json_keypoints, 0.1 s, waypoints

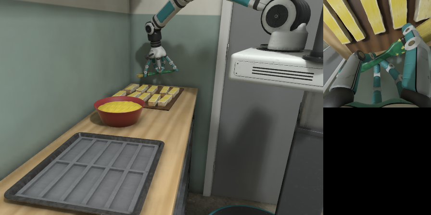R 701 -267 933, -6 -21 -98, 57 -81 14, 18, tips 0 -17 147, 89 -29 145, 10 13 147, -10 14 147, -96 -31 142. Base. Camera -24 902 1205, 49 -80 -34, -85 -52 2
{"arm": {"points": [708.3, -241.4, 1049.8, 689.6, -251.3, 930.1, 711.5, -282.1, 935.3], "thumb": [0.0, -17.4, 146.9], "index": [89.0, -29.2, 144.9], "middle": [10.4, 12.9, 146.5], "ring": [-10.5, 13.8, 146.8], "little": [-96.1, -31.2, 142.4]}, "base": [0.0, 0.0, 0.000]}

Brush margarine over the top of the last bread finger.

{"arm": {"points": [730.4, -200.2, 1058.8, 713.5, -238.8, 945.9, 731.0, -253.4, 950.7], "thumb": [-1.0, 12.6, 125.0], "index": [89.8, -29.6, 145.0], "middle": [11.4, -6.0, 138.2], "ring": [-7.7, -10.0, 133.2], "little": [-95.8, -31.2, 142.5]}, "base": [-0.2, -0.6, 0.000]}
